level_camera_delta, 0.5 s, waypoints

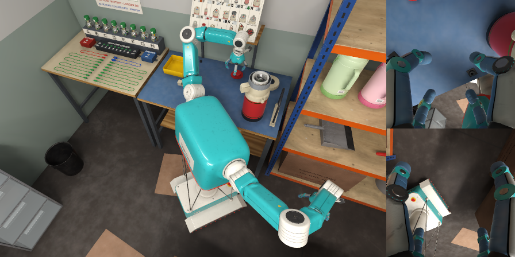R 500 1189 332, 1 100 -2, -76 0 -65, 126, tips 0 -72 124, 72 0 123, 0 73 123, -73 0 123. L 190 987 1099, -4 99 9, 98 6 -19, 70, tips 0 42 123, 42 0 123, 0 -42 123, -42 0 123. Base. Camera 2019, -5 82 56, 100 6 0

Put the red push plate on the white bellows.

R500500500500500500500t500500500i500500500m500500500r500500500 L516683573491476496501t500500500i500500500m500500500r500500500 B500500500
